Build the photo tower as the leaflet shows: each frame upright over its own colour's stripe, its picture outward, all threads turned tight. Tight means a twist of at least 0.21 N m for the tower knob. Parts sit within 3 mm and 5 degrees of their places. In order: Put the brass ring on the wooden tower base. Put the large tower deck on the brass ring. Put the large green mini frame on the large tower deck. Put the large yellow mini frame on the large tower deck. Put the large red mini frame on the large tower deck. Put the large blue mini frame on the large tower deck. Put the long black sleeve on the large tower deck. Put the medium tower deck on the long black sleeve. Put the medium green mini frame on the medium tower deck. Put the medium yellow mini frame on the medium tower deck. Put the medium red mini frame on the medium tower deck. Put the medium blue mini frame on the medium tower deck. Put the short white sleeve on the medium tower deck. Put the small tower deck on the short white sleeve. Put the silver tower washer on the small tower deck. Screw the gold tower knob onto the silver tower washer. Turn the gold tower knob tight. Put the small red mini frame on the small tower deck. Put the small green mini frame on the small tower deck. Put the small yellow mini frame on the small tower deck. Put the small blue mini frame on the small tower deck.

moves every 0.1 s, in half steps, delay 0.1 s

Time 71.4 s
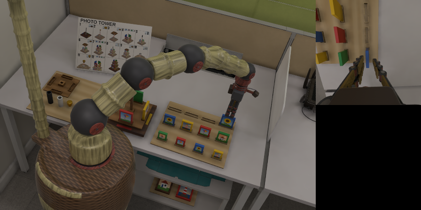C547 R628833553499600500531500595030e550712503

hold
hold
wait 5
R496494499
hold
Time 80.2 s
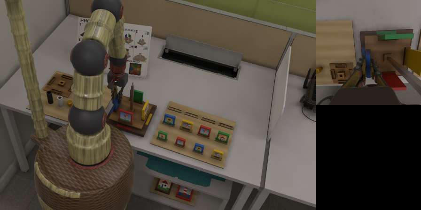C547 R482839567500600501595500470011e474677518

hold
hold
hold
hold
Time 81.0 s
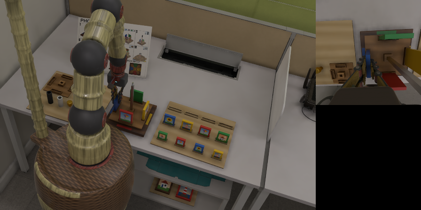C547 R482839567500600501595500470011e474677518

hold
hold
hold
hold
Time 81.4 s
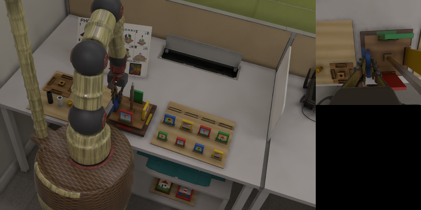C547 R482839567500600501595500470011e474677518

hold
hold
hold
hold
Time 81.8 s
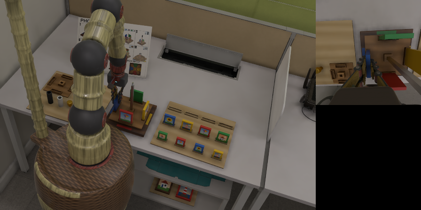C547 R482839567500600501595500470011e474677518

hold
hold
R501496498500498500511
hold
hold
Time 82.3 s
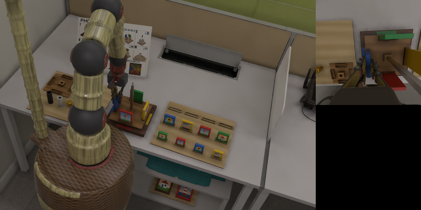C547 R482839567500600501596500471011e474677518

hold
hold
hold
hold
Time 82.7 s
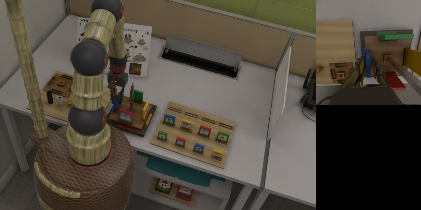C547 R482839567500600501596500471022e474677518

R500498497
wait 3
R500474497
R500448497500500500522
R496414499
R481400497500498500500
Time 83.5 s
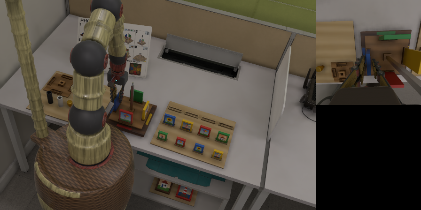C547 R482833567500600501596500471022e473671513

R439418504500490500500
R397456507500482500500
R368490511497478500500
R361504513497478500500
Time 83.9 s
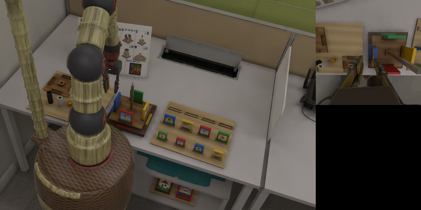C547 R468820568500600502598500479042e463664508

R362508512499476502500
R363508510500476503500
R364506509500476503500
R362506509500476503500
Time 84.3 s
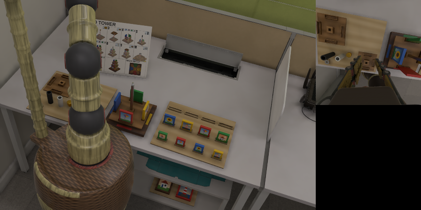C547 R440822571501600501600499494044e449667511

R360508510500476503500
R363508510500478503500
R370508511500480503500
R383510509500480503500
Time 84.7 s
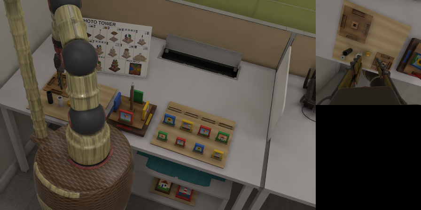C547 R412824574501600500599499510044e435672513

R407520505500484503500
R431530504500488503500
R460536501500492503500
R483534499
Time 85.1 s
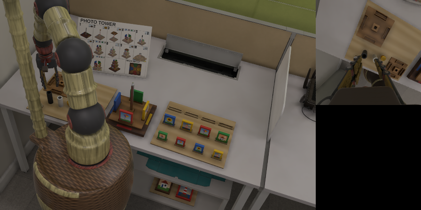C547 R395829576501600500598499520044e426679516

R497520497
hold
hold
hold
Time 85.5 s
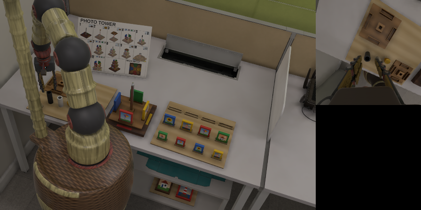C547 R394833576500600500598500521044e425681517

Re498520496
Re498520496
hold
hold
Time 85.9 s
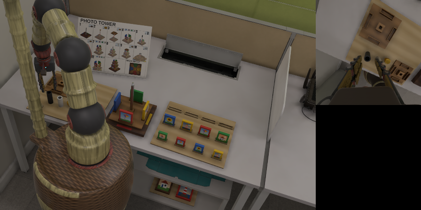C547 R394833576500600500598500521044e426682516

hold
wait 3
R497512497
R493528499501500498500
R494540498
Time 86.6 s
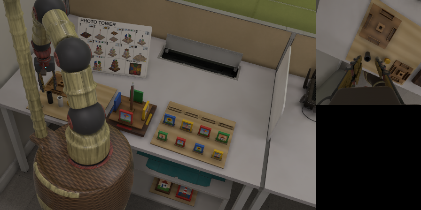C547 R393834576500600500598500521044e424684518

R497536497
R501526496500500500500
R503516497
R503506497
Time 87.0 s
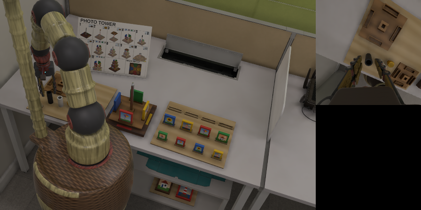C547 R392842576501600500598499521044e423689520

hold
R500498497
R500498497500500500470
hold
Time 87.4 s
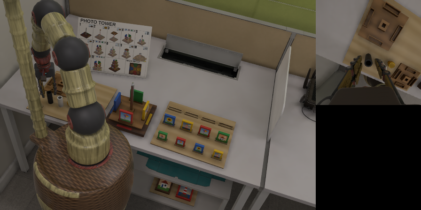C547 R392843576501600500598499521044e423689520

hold
hold
hold
hold
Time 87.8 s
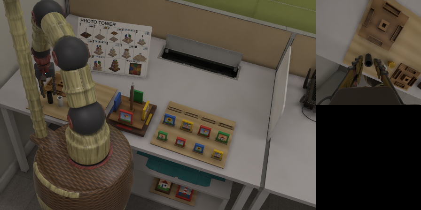C547 R392843576501600500598499521029e423689520

hold
hold
hold
hold
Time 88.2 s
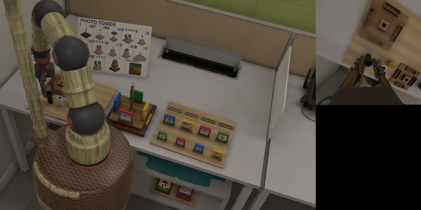C547 R392843576501600500598499521025e423689520

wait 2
R501474498
R501450498
R507418498
R516400493
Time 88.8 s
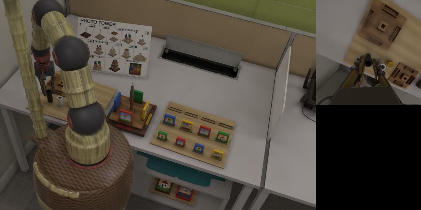C547 R393837576500600500598500521025e425683517

R541390492
R566394490
R593412486
R609428482
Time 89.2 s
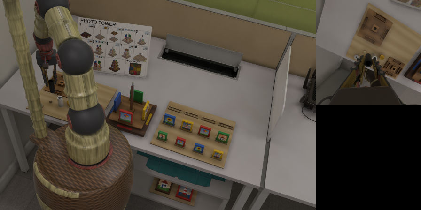C547 R402816575500600501598500521025e435668508

R618438481
R619440483
R618440481
R619442480
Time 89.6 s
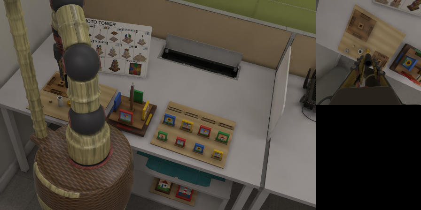C547 R426804572499600501598500521025e449658500

R619440480
R620440481498498499500
R620440481e548478459
R620442481
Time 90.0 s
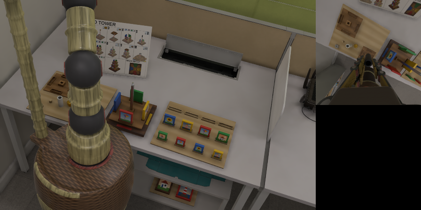C547 R449793568499600501598501522025e460651490

R622448480498500496500
R622452483
R616460483
R607466485
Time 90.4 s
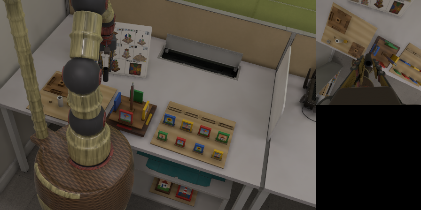C547 R474783564500600500598500522025e467648482

R590470487
R574476487
R556480490
R541486492
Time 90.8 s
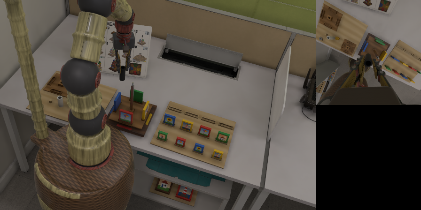C547 R491778562500600500598500522025e471646480

R522490495
hold
hold
hold
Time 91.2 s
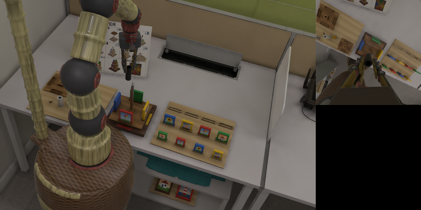C547 R495777562501600500598499522025e472646480

hold
hold
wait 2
R514502496
R528508495
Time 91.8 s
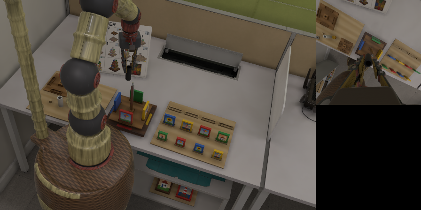C547 R496777562501600500598499522025e472646480

R532510493
R526506493
R514510496
R505516497
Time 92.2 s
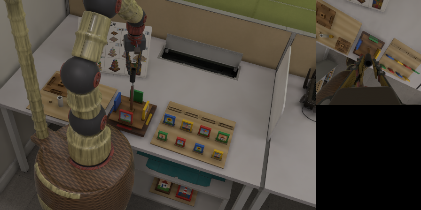C547 R501780561501600500598499522025e474647481

R500522497
R500522497
R500522497
R503522497
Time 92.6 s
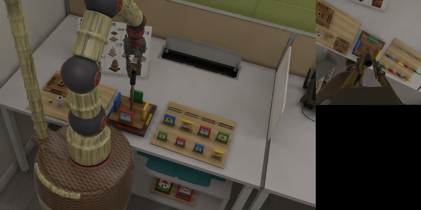C547 R501785561501600500598499522025e475649484

R501524496
R500532497
R500550497
R500568497500498500500
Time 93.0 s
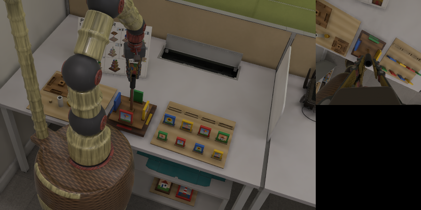C547 R501793561501600500598499522025e476652488

R500578497
R500580497
R500582497
R500580497
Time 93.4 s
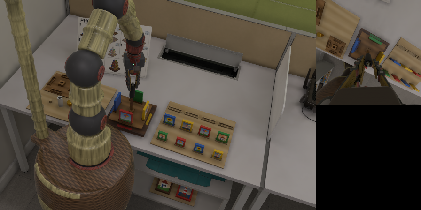C547 R501810561501600499597499523025e479659498

R500578497
R500572497
R500560497
R500546497
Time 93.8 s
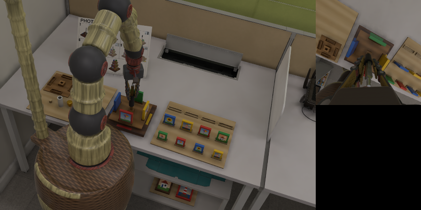C547 R501825561501600499597499523025e482668507

R500530497
R500520497
hold
R501500498
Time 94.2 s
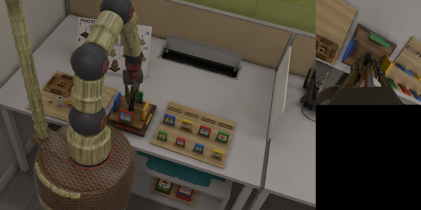C547 R501830561501600500597499523025e483671509

hold
hold
R500498497500500500515
hold
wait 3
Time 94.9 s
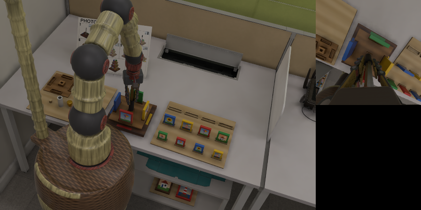C547 R501830561501600499597499523026e483671510

R501496498
hold
hold
hold
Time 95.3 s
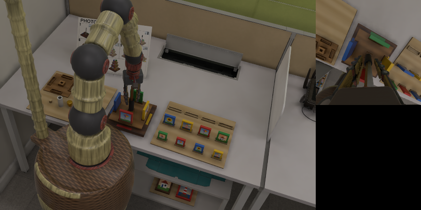C547 R501830561501600499597499523040e483671510

hold
R500474497500500500509
R500448497
R501412498
R500390494
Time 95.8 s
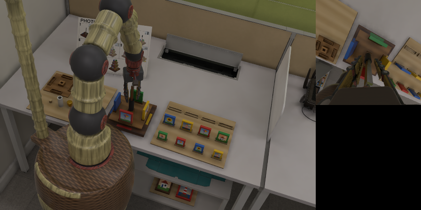C547 R501822561501600499597499523040e481666505

R501370498
R497364497
R481372507500494500500
R456396521500486500500
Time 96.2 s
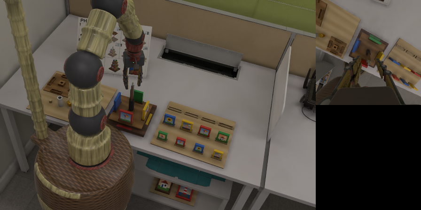C547 R499796562501600501597499524049e476652490

R422454536499476502500
R396510549497470500500
R387548554497466500500
R385558555499466502500
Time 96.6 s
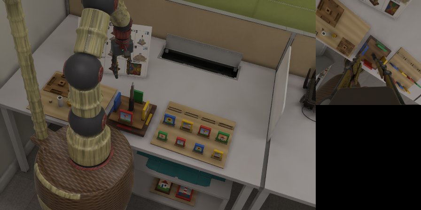C547 R481794571502600500591498542049e469653495

R387560551502466504500
R386560548502466504500
R388558549503464503500
R387560551502464501500
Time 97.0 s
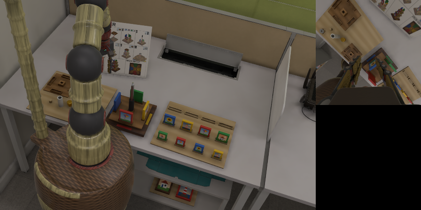C547 R458806582502600499578499562049e460662508

R385560552503466503500
R385562552502466504500
R387560551502466504500
R387560551503466503500
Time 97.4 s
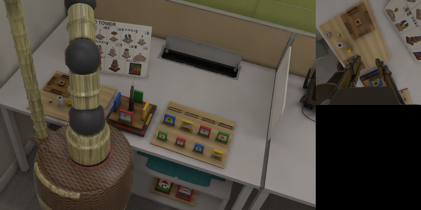C547 R435819593501600499562500579049e449674521

R387560551503466503500
R388560552502466501500
R395558547500468503500
R406554543502470504500
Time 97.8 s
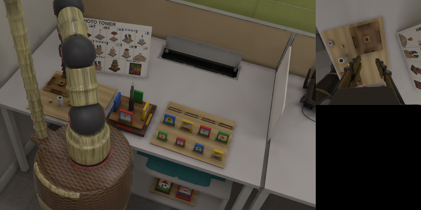C547 R413831604501600499542500591049e436689531

R426554532503476503500
R448554521503484503500
R471550510503492503500
R489538504503496503500
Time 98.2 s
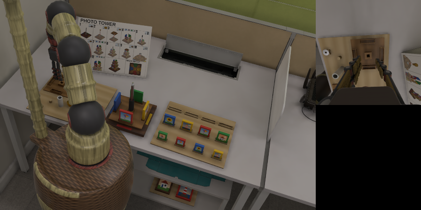C547 R402842609501600499531500595049e429701536

R497520500
R500506497
hold
hold
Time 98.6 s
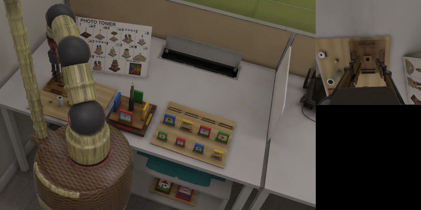C547 R401845610500600500530500595049e428703537

hold
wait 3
R502512494
R504528493498500499500
R504540493
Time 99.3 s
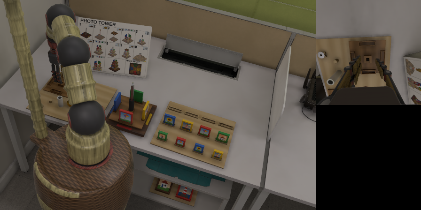C547 R401847609500600500530500595049e428706538

R501534498
R501526498
R501516496
R501506496
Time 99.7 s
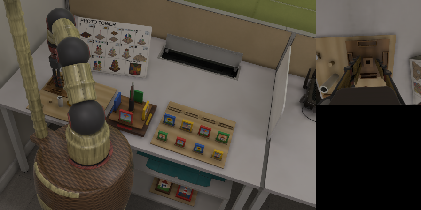C547 R402855609500600499530500595049e428710540

hold
hold
R500496497500500500470
hold
hold
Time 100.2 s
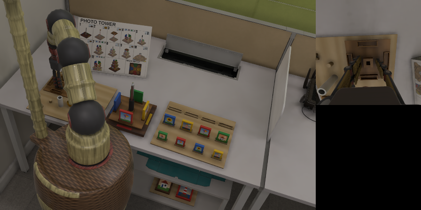C547 R402856609500600499530500595049e427711540

hold
hold
hold
hold
